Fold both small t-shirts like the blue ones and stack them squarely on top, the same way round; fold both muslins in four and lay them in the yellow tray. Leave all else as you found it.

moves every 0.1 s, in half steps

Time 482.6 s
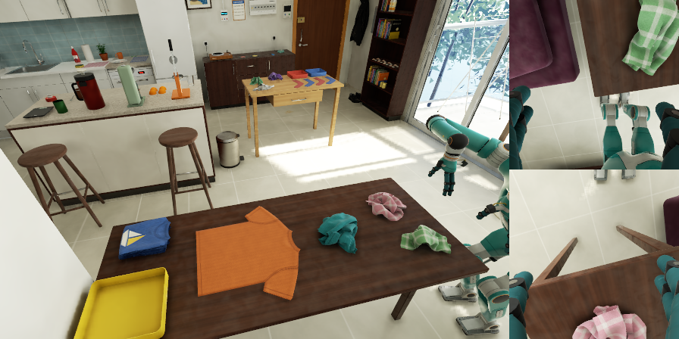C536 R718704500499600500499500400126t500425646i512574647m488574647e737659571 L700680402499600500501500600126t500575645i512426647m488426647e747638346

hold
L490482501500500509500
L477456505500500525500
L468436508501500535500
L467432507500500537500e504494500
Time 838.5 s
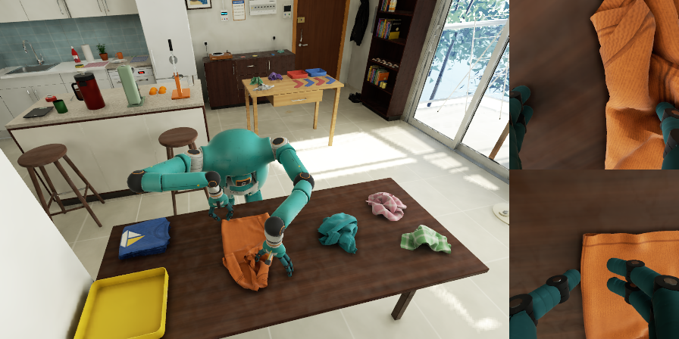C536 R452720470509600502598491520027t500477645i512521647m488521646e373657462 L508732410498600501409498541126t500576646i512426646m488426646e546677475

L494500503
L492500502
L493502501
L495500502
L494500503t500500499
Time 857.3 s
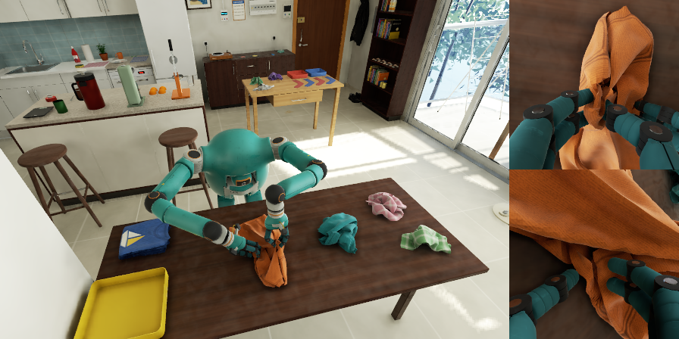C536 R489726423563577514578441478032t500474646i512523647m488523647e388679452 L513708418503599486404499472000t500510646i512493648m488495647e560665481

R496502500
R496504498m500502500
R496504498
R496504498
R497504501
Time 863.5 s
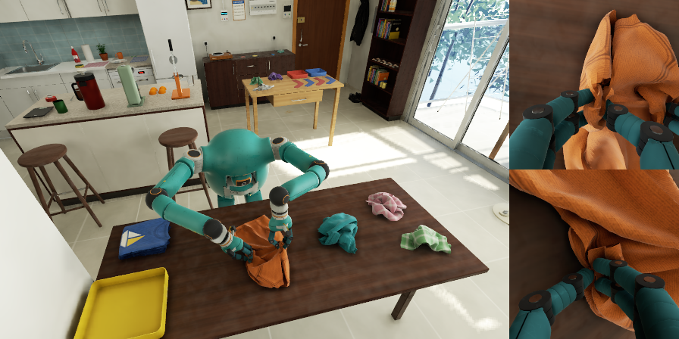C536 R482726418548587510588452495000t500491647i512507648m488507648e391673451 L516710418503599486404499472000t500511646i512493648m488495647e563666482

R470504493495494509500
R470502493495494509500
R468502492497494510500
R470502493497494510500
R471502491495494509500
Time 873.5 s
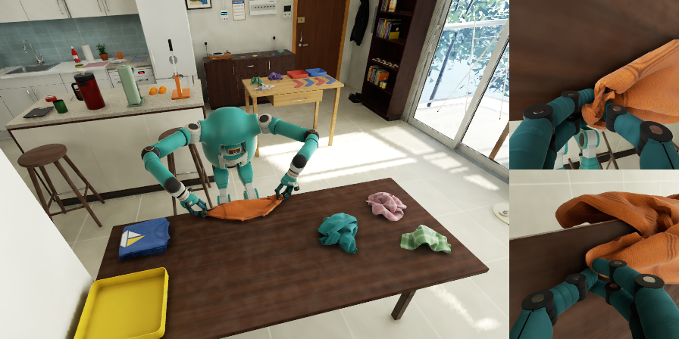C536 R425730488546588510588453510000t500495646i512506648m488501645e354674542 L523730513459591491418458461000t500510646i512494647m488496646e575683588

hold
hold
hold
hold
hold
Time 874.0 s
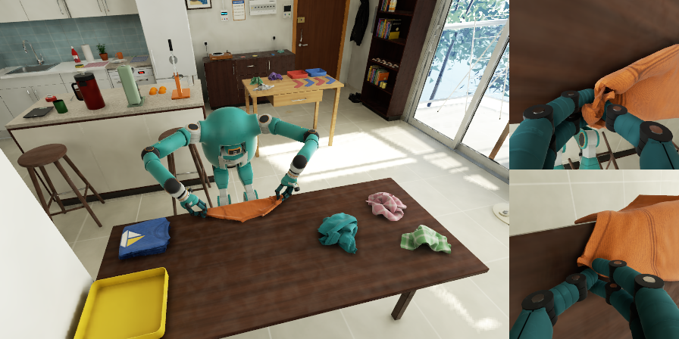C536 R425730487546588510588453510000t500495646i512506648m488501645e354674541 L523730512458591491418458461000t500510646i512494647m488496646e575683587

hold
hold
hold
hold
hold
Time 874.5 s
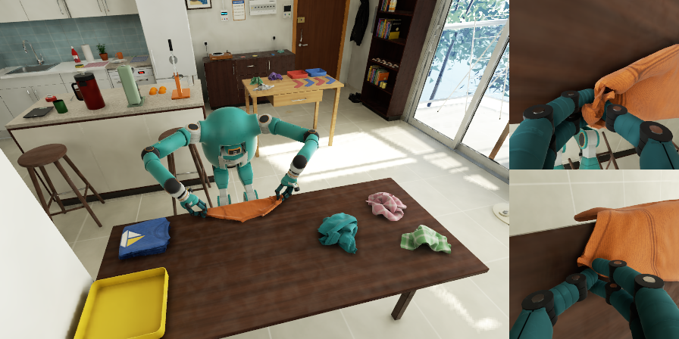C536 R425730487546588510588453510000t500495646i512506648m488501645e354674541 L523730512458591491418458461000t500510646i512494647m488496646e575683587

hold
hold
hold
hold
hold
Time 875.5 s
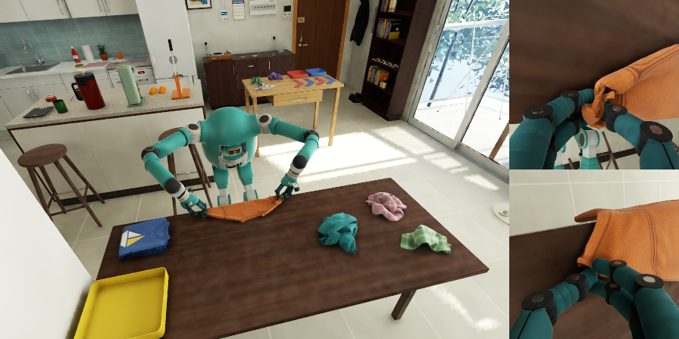C536 R425730487546588510588453510000t500495646i512506648m488501645e354674541 L523730512458591491418458461000t500510646i512494647m488496646e575683587

hold
hold
B501500500
B506500500
B516500500
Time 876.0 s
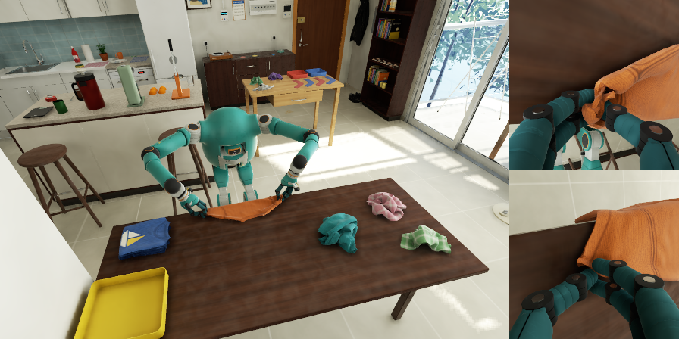C536 R425730487546588510588453510000t500495646i512506648m488501645e354674540 L523730512459591491418458461000t500510646i512494647m488496646e575683587

B528500500
B539500500
B549500500
B557500500
B562500500
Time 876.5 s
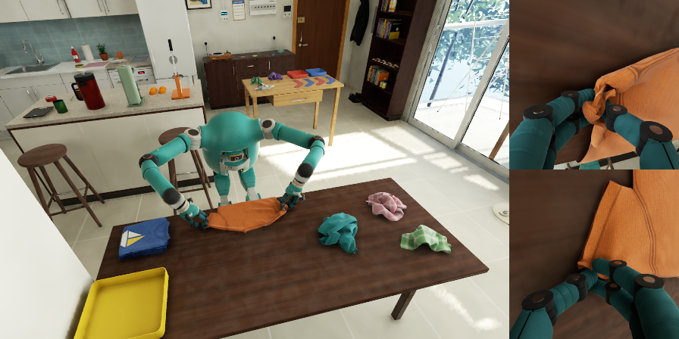C536 R429730465546588510588453510000t500495646i512506648m488501645e358674519 L528730490459591491418458461000t500510646i512494647m488496646e580683565

B565500500
B566499500
B563499500
B559500499
B553500499
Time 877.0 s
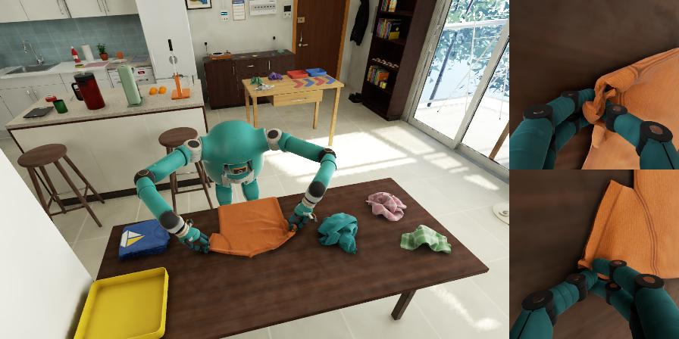C536 R436730431546588510588453510000t500495646i512506648m488501645e365674485 L535730456459591491418458461000t500510646i512494647m488496646e586683531

B545500500
B535500500
B523500500
B511500500
hold
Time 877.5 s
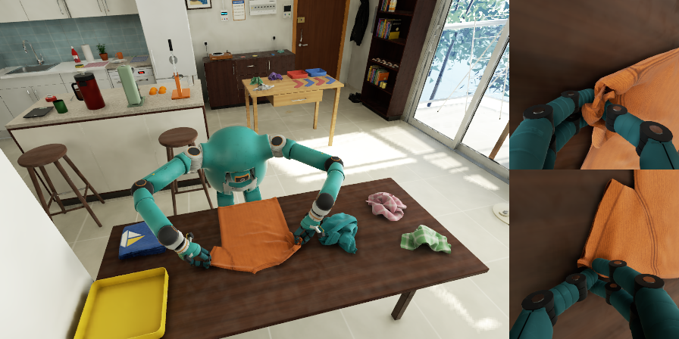C536 R440731415546588510588453510000t500495646i512506648m488501645e369674469 L538731439458591491418458461000t500510646i512494647m488496646e590683515

hold
hold
hold
hold
hold
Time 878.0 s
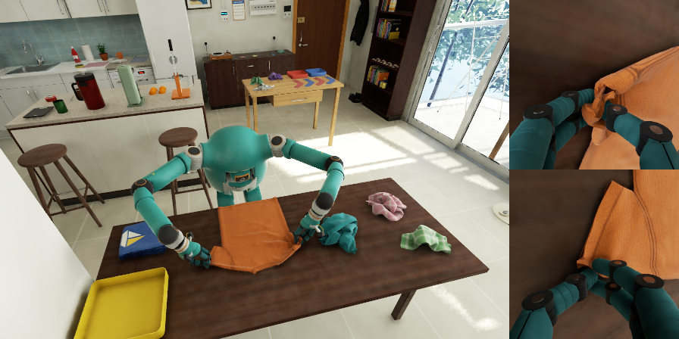C536 R440730415546588510588453510000t500495646i512506648m488501645e369674469 L538730440458591491418458461000t500510646i512494647m488496646e590683515

L502498501500500496500
L502496501501500494500t500493496i500505497m500503498
L502494501502500492500t500507499i500490499m500488500
L502494501502500492500t500521500i500478500m500475501
L503494499502502492500t500524500i500479500m500477500
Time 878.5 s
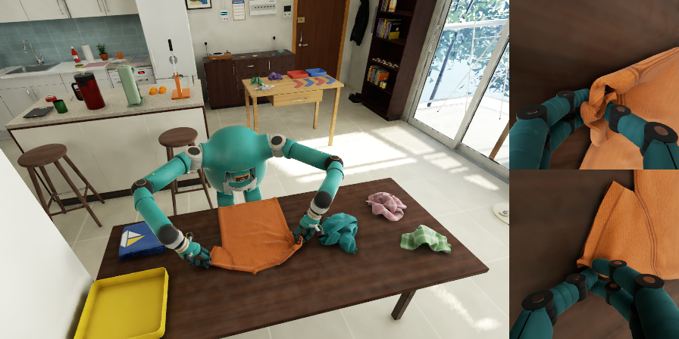C536 R440730415546588510588453510000t500495646i512506648m488501645e369674469 L539729440464593492416463461012t500516645i512487646m488487646e589681514

L504494502502502492500t500519500i500479500m500479500
L502494501502500492500i500488500m500489500
L502494501502500492500t500503500m500494500
L504494502501500489500i500498500
L504490502502500488500
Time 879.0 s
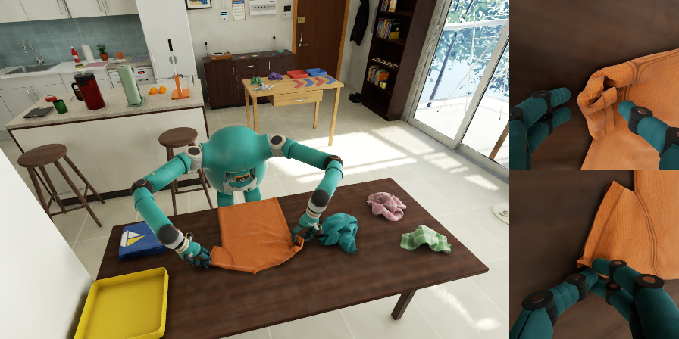C536 R440730415546588510588453510000t500495646i512506648m488501645e369674469 L540728441471596494413471461050t500534645i512467647m488467647e588679512

L504488502502500488500
L505488503502500488500
L505488503504500489500
L504486502502500488500
L502470505503500486500
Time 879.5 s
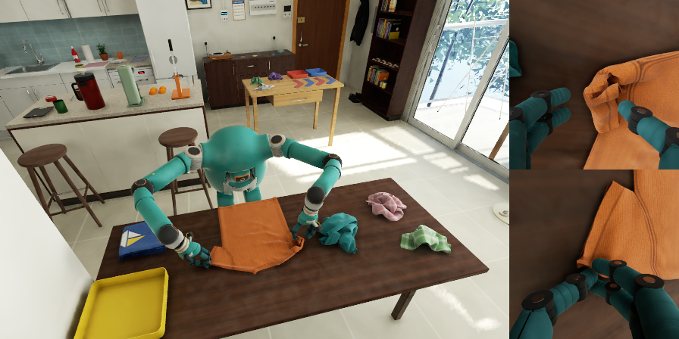C536 R440730415546588510588453510000t500495646i512506648m488501645e369674469 L541725441482598496410482460050t500534645i512467647m488467647e586676510

L500452509503500486500
L500444509503500486500
L499444511504500484500
L497444510504500484500
L498446508503500486500
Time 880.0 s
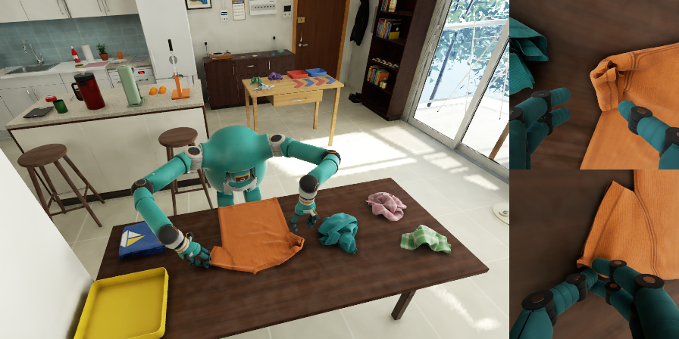C536 R440730415546588510588453510000t500495646i512506648m488501645e369674469 L541710444496600499409496459050t500534645i512467647m488467647e582668507

L499466506
hold
L500500500
hold
hold
R497500496 B498501500
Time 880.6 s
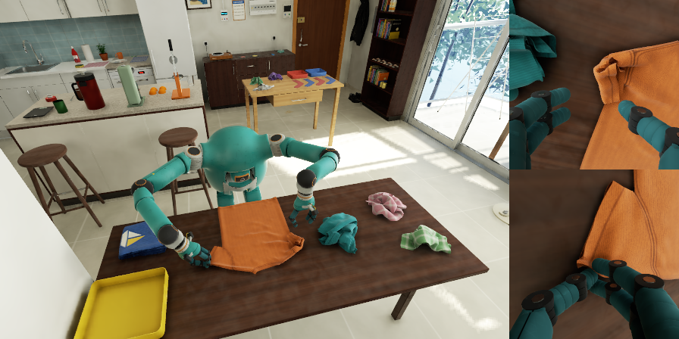C536 R440730415546588510588453510000t500495646i512506648m488501645e369674469 L541706445499600500409500459050t500534645i512467647m488467647e581666506

R496500491 B496503500
R495498488 B494504500
R493498484 B493506500
R491500479 B491507500
R488500475 B489508500
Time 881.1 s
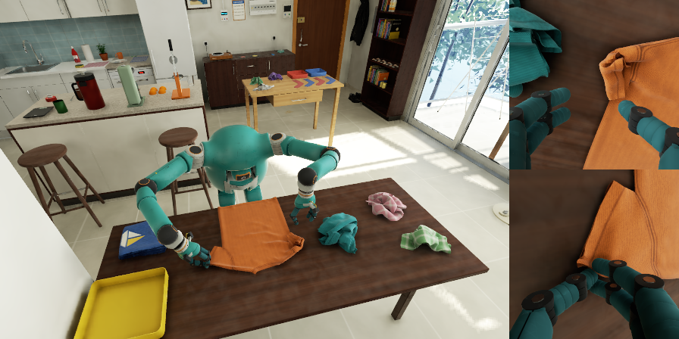C536 R440730415546588510588453510000t500495646i512506648m488501645e373675472 L543706448499600500409500459050t500534645i512467647m488467647e583666510

R488500475 B489509500
R487498474 B489510500
R488500475 B489509500
R490500476 B489508500
R490500481 B491507500
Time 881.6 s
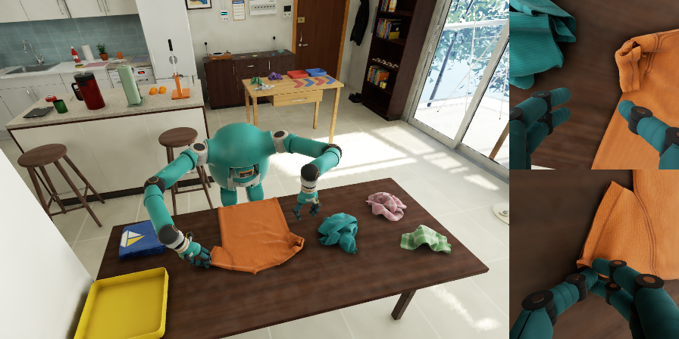C536 R440730415546588510588453510000t500495646i512506648m488501645e380677476 L547706455499600500409499459050t500534645i512467647m488467647e586666517

R491500484 B493506500
R494502485 B495504500
R498502492 B497502500
hold
hold
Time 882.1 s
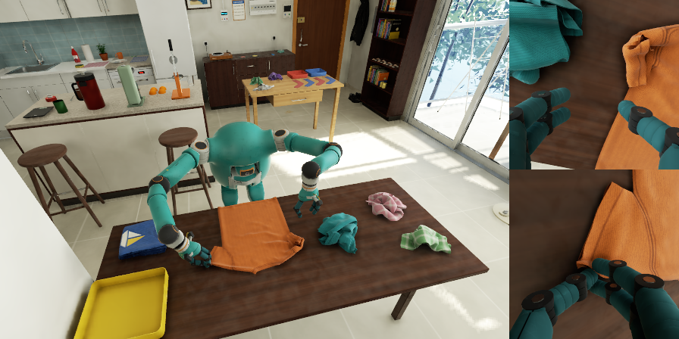C536 R440730415546588510588453510000t500495646i512506648m488501645e384677478 L548706458499600500409499459050t500534645i512467647m488467647e587666520

hold
hold
hold
L464496519500504500500t500493500i500507500m500507500
L430490537500508500500t500497500i500501500m500501500
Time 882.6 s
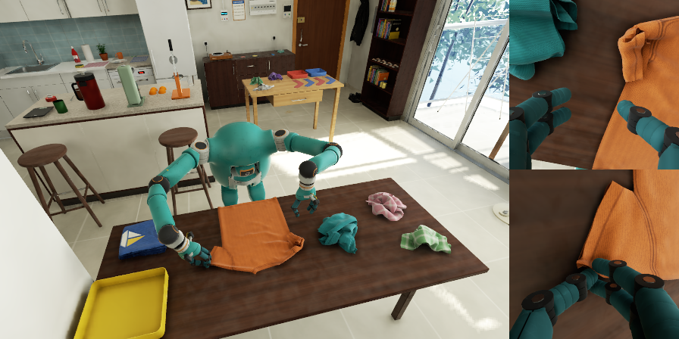C536 R440730415546588510588453510000t500495646i512506648m488501645e384677478 L543706461499600500408499461045t500532646i512470647m488470647e587666519

L414486544500510500500t500495499i500504499m500504499e484474491
L416488545500510500500t500497500i500503500m500503500e481470489
L416488545500508500500t500495500i500505500m500505500e476478485
L416490545500508500500
L416488545500510500500t500495500i500505500m500505500
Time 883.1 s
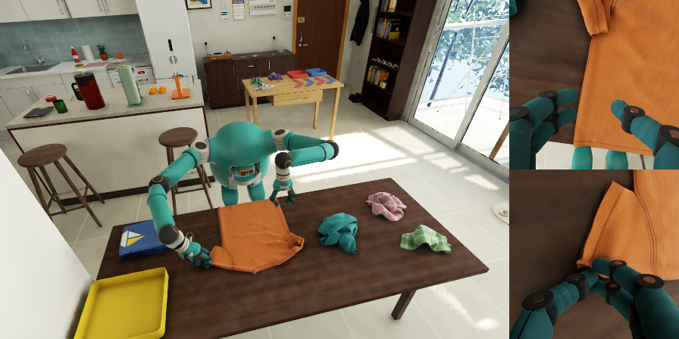C536 R440730415546588510588453510000t500495646i512506648m488501645e384677478 L520702473500600499405500469034t500526645i512475647m488474646e581660515

L416488545502510501500t500499500i500501500m500501500
L415488542502510501500t500495499i500504499m500504499
L415488542500510500500t500498500i500502500m500502500
L416488545500510500500t500497499i500503499
L417492543500508500500t500500501i500501501
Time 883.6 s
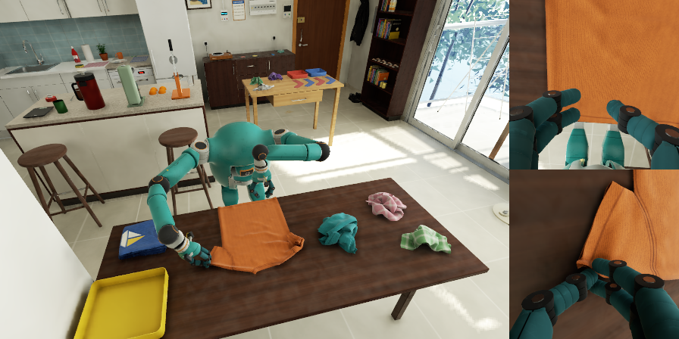C536 R440730415546588510588453510000t500495646i512506648m488501645e384677478 L497699485500600500402500478027t500522645i512478646m488478646e569657508

L414510532t500497500i500502500m500502500
L412528522t500501500i500499500m500499500
L412536518t500501500i500499500m500501500e430506473
L413536516i500499500e430506478
L412538518e426510480
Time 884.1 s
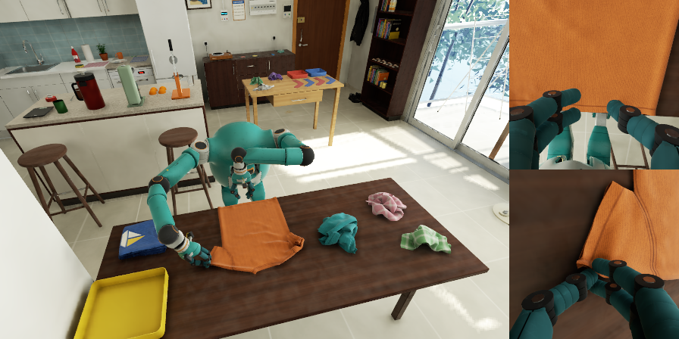C536 R440730415546588510588453510000t500495646i512506648m488501645e384677478 L474707491500600500402500479027t500522645i512478646m488479646e550658500

L412538518
L412536518
L412536518
L412536518
L420534517
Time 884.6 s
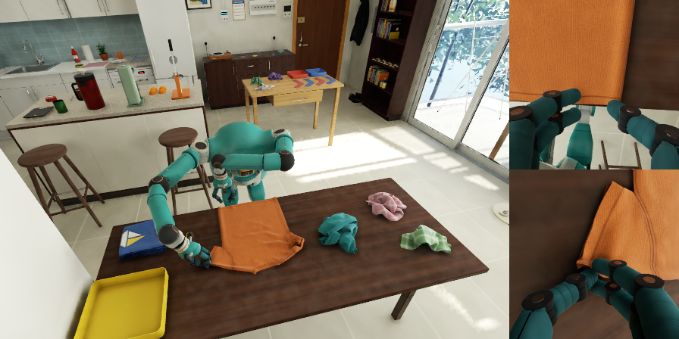C536 R440730415546588510588453510000t500495646i512506648m488501645e384677478 L450717496501600500402501479027t500522645i512478646m488479646e527661497

L450522509
hold
L500500500
hold
hold
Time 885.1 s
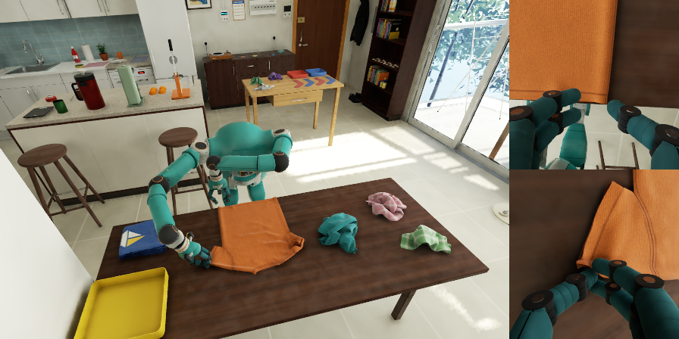C536 R440730415546588510588453510000t500495646i512506648m488501645e384677478 L446719497500600500402500479027t500522645i512478646m488479646e521663497

L499516502501502498500
L498534504501502494500
L496544503502500492500
L495544504502500492500
L497542505502500492500
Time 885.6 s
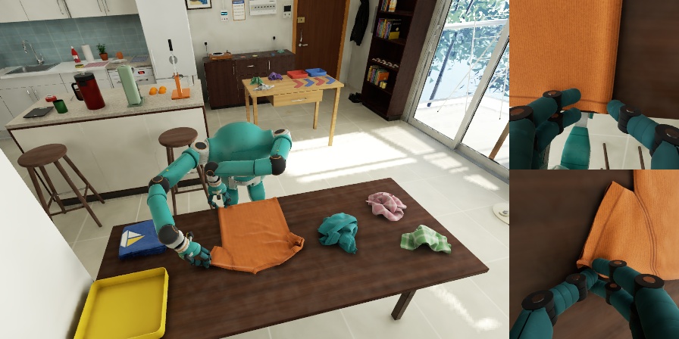C536 R440730415546588510588453510000t500495646i512506648m488501645e384677478 L445728498506600502402506480027t500522645i512478646m488479646e517667497

L497538505501500494500
L499524502
hold
hold
L503502499t500497500i500504500m500503500
L504502500t500496500m500504500
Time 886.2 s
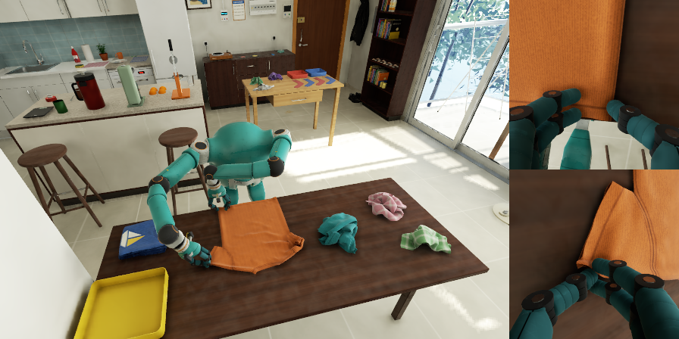C536 R440730415546588510588453510000t500495646i512506648m488501645e384677478 L445732498508600502402508480026t500522645i512479646m488479646e515669497

L504502500i500504500m500504500
L506502501t500496500i500504500m500504500
Lt500496500i500504500m500504500
L505500503i500504500m500504500
L506500501t500496500i500505500m500504500
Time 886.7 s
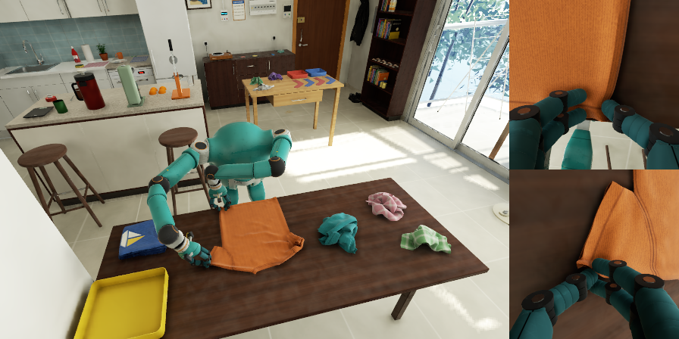C536 R440730415546588510588453510000t500495646i512506648m488501645e384677478 L446732499508600502402508480014t500516645i512485646m488485646e517669497

L506500501t500496500i500505500m500504500
L504500500i500505500m500504500
L504500502t500496500i500505500m500504500
Lt500496500i500505500m500505500
Lt500496500i500505500m500505500
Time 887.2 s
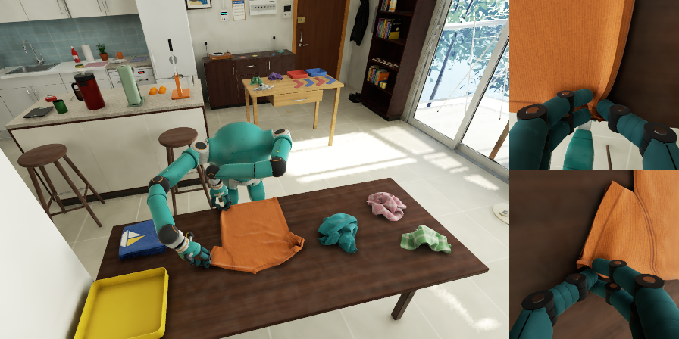C536 R440730415546588510588453510000t500495646i512506648m488501645e384677478 L447732499508600502402508480003t500511645i512491647m488491647e518669497

Lt500496500i500505500m500505500
Lt500496501i500505500m500505500
Lt500496501i500506500m500506500
Lt500495500i500506499m500507499
Lt500496498i500504498m500505498
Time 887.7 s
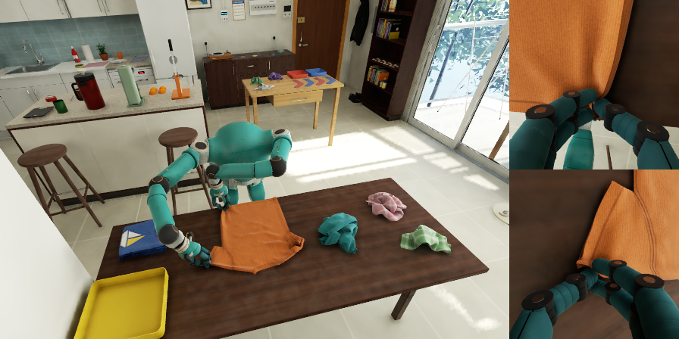C536 R440730415546588510588453510000t500495646i512506648m488501645e384677478 L447732499508600502402508480000t500508647i512496648m488494648e518669497

Lt500490495i500508496m500509496
Lt500486493i500511495m500512494
Li500511495m500512494
Lt500486494
Lm500512495
hold
R508488502495500504500 L500498500499500502500
R519470503491498509500 L500492500498500504500
R526458507487498511500 L500488500499500506500
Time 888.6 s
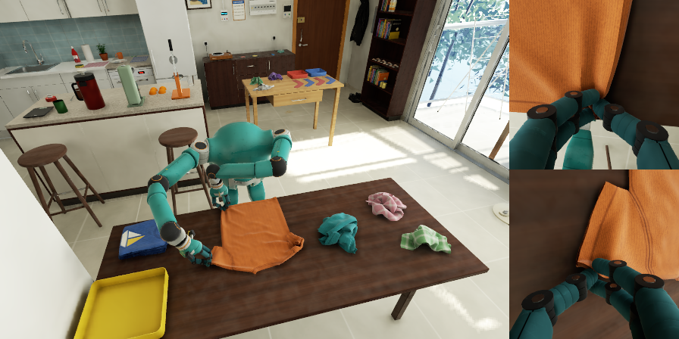C536 R442727415543590507589456512000t500495646i512506648m488501645e384675478 L447731499507600501402507480000t500507646i512498647m488494648e519669497

R527456508486498513500 L500486500498500508500
R527458506486498513500 L500486500498500508500
R527458506486498513500 L498486499498500508500
R538458510486498517500 L503486499499500511500
R551458512485498519500e532462492 L511486501499500515500
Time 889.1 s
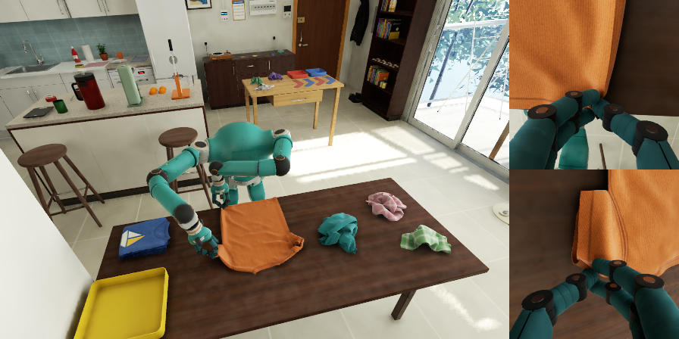C536 R449716417531595495594470518000t500495646i512506648m488501645e385667478 L447727499499600500402499480000t500507646i512498647m488494648e523668496

R561458513482498520500e539460492 L517486502497500519500
R563458514482496520500e546460491 L516486504497500519500
R568468517483496523500 L518488505497500519500
R575478516483498523500 L520490504495500518500
R582488518483500523500 L523494504498500517500
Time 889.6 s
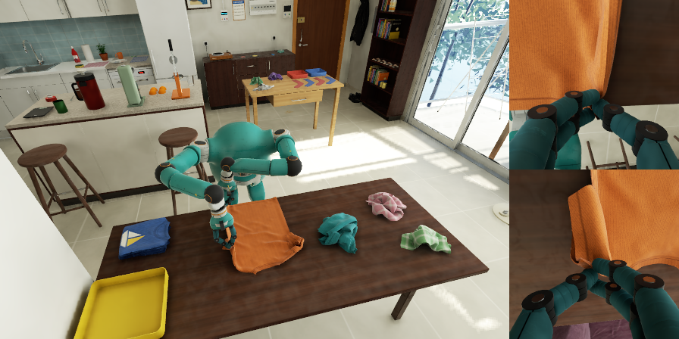C536 R467707421512597480597493524000t500495646i512506648m488501645e399658476 L451724500482598496404481480000t500507646i512498647m488494648e537669496

R583490519482500524500 L523494504497500519500
R581500519485500524500 L524498506497500519500
R576514519486500522500e592492498 L526500507497500519500
R574522518486500522500e594496504 L527502506496500520500
R575526516486500522500e600502509 L527502506496500520500
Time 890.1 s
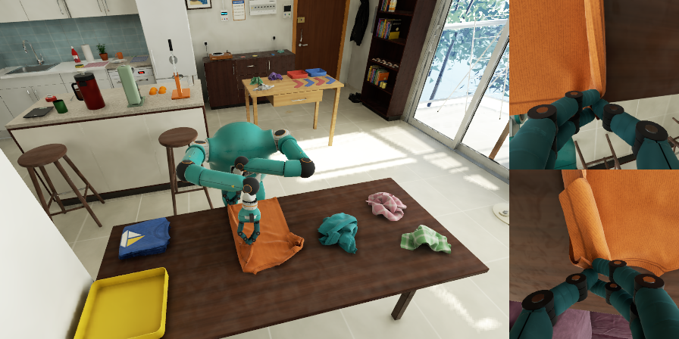C536 R487709426491594467596517523000t500495645i512506648m488501645e424655475 L458723501464593492409464481000t500507646i512498647m488494648e553674498

R567530514487500520500 L525504505497500519500
R553536511490502518500 L523510504497500519500
R545538509491502516500 L522510505497500519500
R544540511490502515500 L524512506497500519500e554524527
R540540511491500513500 L520512504497500519500
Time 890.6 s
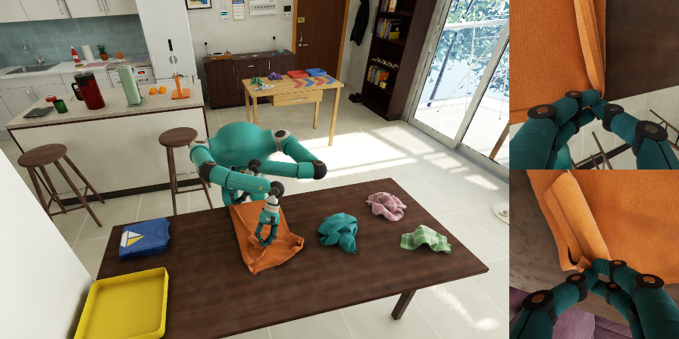C536 R502719429476587458592535519000t500496645i512506648m488501645e446660479 L464725502449585489417447483000t500507646i512498647m488494648e569681505

R530538507493500512500 L519514503498500517500
R522540505496500511500 L516514504499500515500
R522538505494500511500 L514516503497500514500
R516526504495500509500 L510512503496500511500
L506504501499500506500
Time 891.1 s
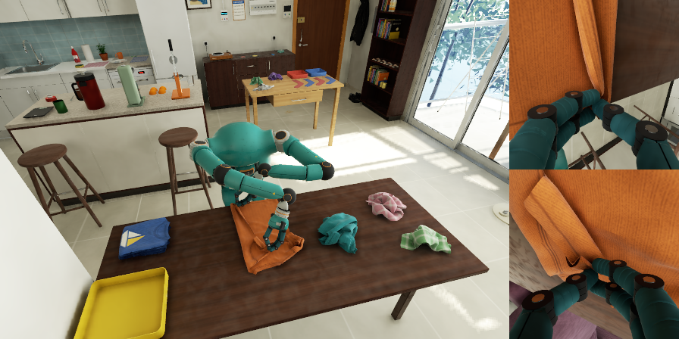C536 R508728431467582454588545517000t500496645i512506648m488501645e458668483 L468728503437577486425436484000t500506646i512498647m488494648e579689512

hold
hold
hold
hold
hold
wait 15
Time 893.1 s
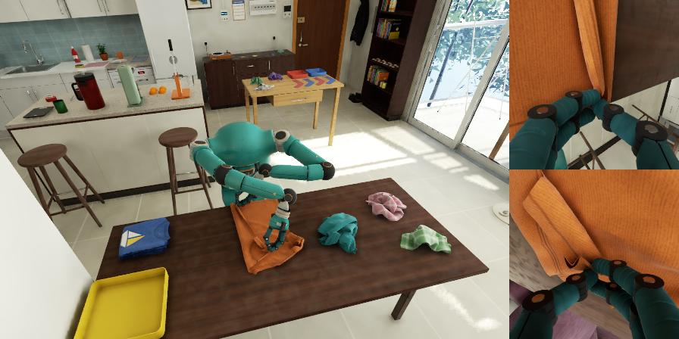C536 R508728431466582454588545517000t500496645i512506648m488501645e459668483 L468728503437576487425435484000t500506646i512498647m488495648e580689512

R501502498495512493500
R501502498489526487500 L502500501499500502500
R502502501488530484500 L504502502
R502500501486530483500e505496503 L505502503499500502500
R500500500486530483500 L504500500501500503500
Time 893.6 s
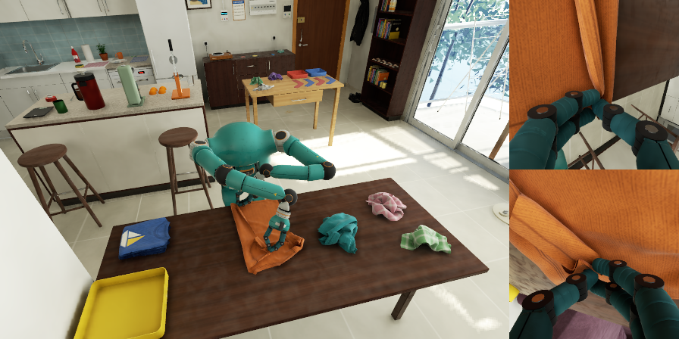C536 R508728431466582454593534491000t500496645i512506648m488501645e460669484 L469728503436575486426434485000t500506646i512498647m488495648e581689513

R500500500488530484500 L504500500501500503500
R500502500487528486500
R500500500487528486500 L504500502499500502500
R500500500488530484500 L504500502498500504500
R500500500486530483500 L504500500
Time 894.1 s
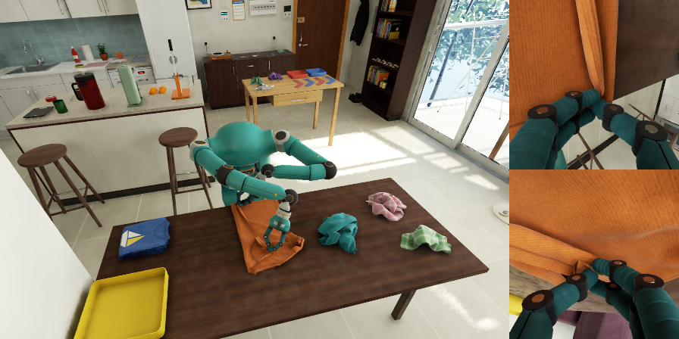C536 R508729431464582455591519462000t500496645i512506648m488501645e460670484 L470728504434574486428432485000t500506646i512498647m488495648e583690515

R502500501486530483500 L504500500501500503500
R502500501488530484500 L504502502
R502502501487528486500 L504502502499500502500
R500502500487528486500 L504500502499500502500
R500500500488530484500 L504500500499500502500
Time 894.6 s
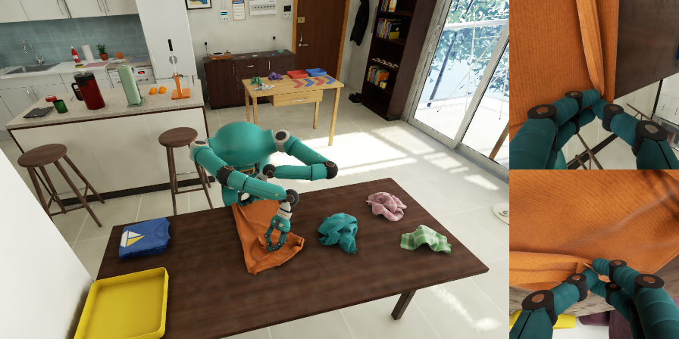C536 R509729431463581455578501438000t500496645i512506648m488501645e461671485 L471728504433573486429431485000t500506646i512498647m488495648e585691516

R500500500488528484500 L504500500499500502500
R500500500491516491500
R499500497496506498500
hold
hold
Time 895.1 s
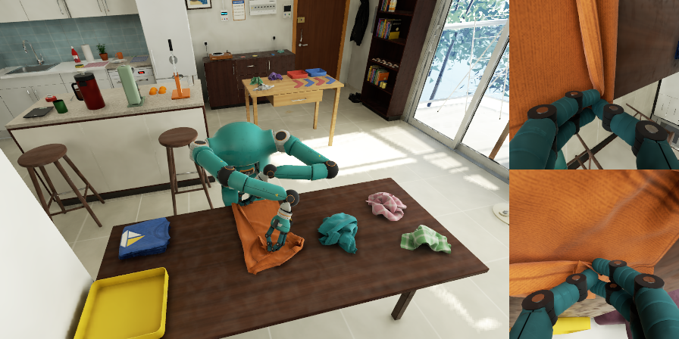C536 R509729431463581455571494430000t500496645i512506648m488501645e462672485 L471728504432572485429431485000t500506646i512498647m488495648e586691517

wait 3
R502500501t500509495i500491495m500497498 Lt500490494i500507496m500510495
Rt500499498i500499497m500505500 L502498501t500499497i500498498m500500497
R504498502t500489500i500508499m500514501 L502496501t500510499i500487500m500490499
Rt500485500i500511499m500514501 L502496501t500513500i500484500m500487499
Rt500485501i500513500m500513501 L503498499t500514501i500485501m500486500
R504498500t500492501i500507501 L504496500t500507500m500492500
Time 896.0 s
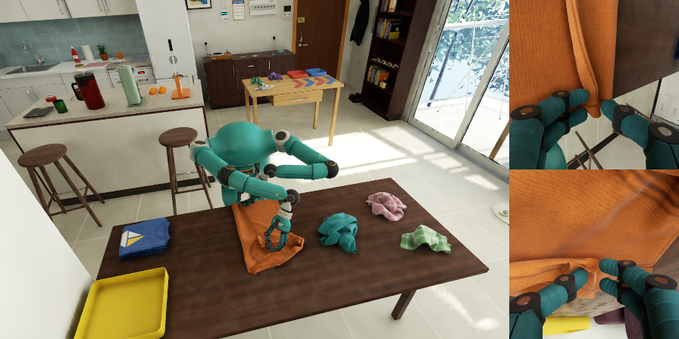C536 R509729431463581455571494430015t500483645i512515646m488514646e462672485 L472728504432572485429431485017t500518645i512484646m488484646e586690518

R510492503t500498500i500503500 L511492501501500494500i500496500m500497500
R514486508 L519490503503500486500i500499500
R514484508t500501500 L522488505505500482500
R513482509501498498500 L522486505505500482500
R507472513508492498500e490472497 L527482506503500481500
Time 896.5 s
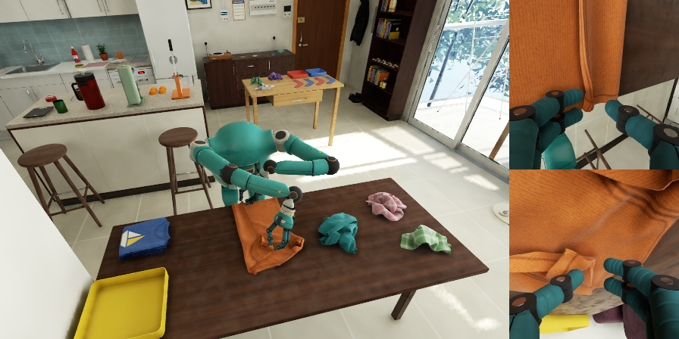C536 R512725433463582455571494430020t500481645i512518646m488518646e465670488 L476725505441580488422440483022t500520645i512481646m488481646e586683517

R497462514515484497500 L528476506503500481500
R490456518518478496500 L528472506503500481500
R489456519520478497500 L528472506503500481500e496452500
R490458518520478497500 L529472505505502482500
R490458518520478497500 L529472505505502482500
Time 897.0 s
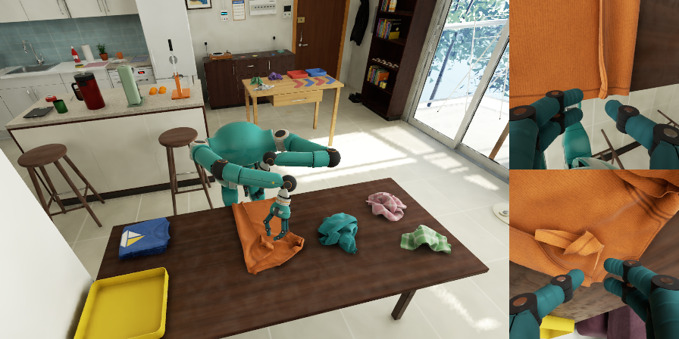C536 R511714438473589463583501444020t500481645i512518646m488518646e456661483 L485718507455589490413454482022t500520645i512481646m488481646e586672517

R490458518520478497500 L528472506504500480500
R491460516518480496500 L527474506503500481500
R495476509512488500500 L516484504503500490500
R498492504504496500500 L506496501502500496500
R502500501
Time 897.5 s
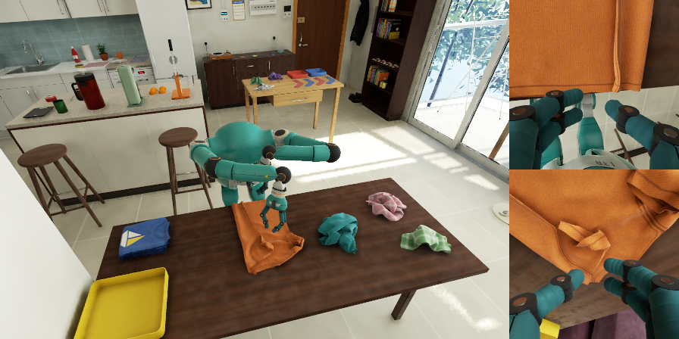C536 R509706441480593470590506457020t500481645i512518646m488518646e450657481 L490714508466594493408465481022t500520645i512481646m488481646e585666517

hold
hold
hold
B500498500
B500491500
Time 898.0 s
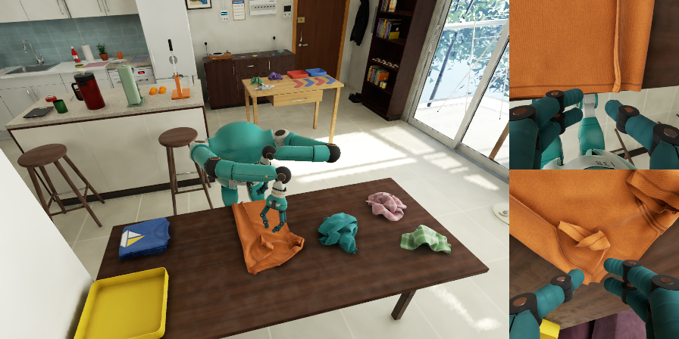C536 R509706441480593470590506457020t500481645i512518646m488518646e450657481 L490714508466594493408465481022t500520645i512481646m488481646e584666517

B501482499
B501476499
B501476499
B501482500
B501491500
